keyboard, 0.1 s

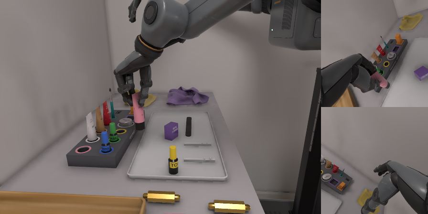R -51 -68 926, 0 100 0, -99 0 13, 96, tips 17 -13 122, 29 106 123, 6 107 125, -18 107 121. L -68 158 557, 0 100 1, 83 0 -56, 8, tips 16 -34 124, 25 -60 125, 6 -58 125, -13 -42 57. Camera 1108, -1 31 95, 100 4 0

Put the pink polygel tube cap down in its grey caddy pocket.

L> a22 r5 s1 q4 x8
